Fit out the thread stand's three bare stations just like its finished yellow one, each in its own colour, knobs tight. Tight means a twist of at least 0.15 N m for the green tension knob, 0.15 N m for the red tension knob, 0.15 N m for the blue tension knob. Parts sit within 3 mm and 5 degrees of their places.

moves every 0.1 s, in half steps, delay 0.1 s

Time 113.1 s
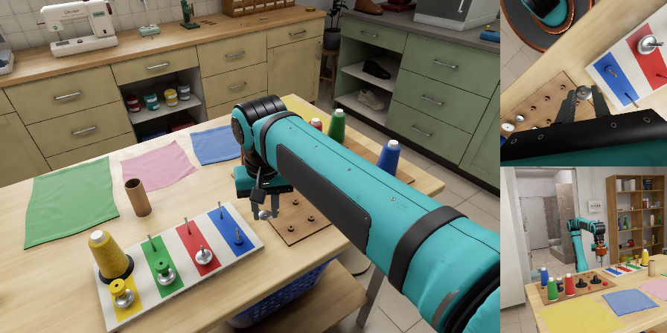C539 R499626362501600500401501489029

R376484442500480502500
R389490446500482502500
R408498456497486504500
R426502464497490503500
R446506475498492501500
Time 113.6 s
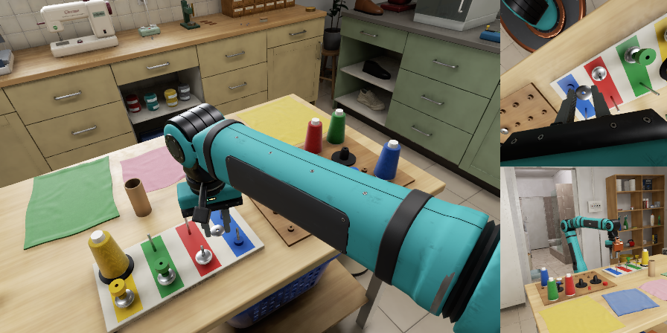C539 R475623351501600501403501476029

R462510480500494502500
R476512488
R486514492
R493514496
R497516497
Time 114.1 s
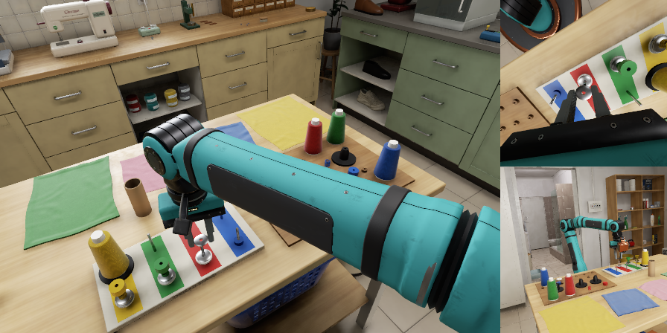C539 R468626348500600500404500473029

R501514498
R502510499
hold
hold
hold
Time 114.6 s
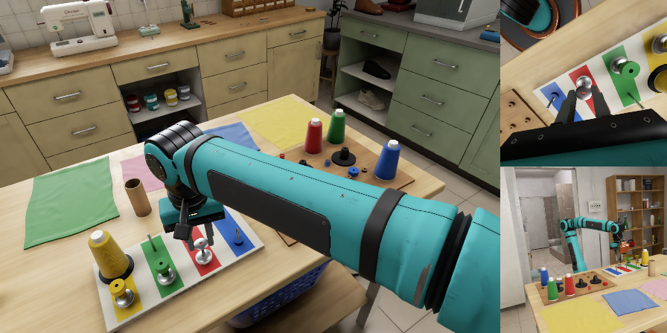C539 R468629348500600500404500473029

hold
R501500498
R501504498
R501508496
R503510497
R502510499
R502510499
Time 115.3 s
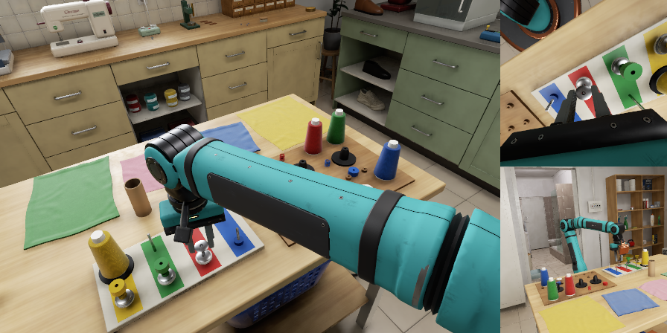C539 R468630348500600500404500473029

R500512500
R501512498
R501512498
R502510499
R502510499
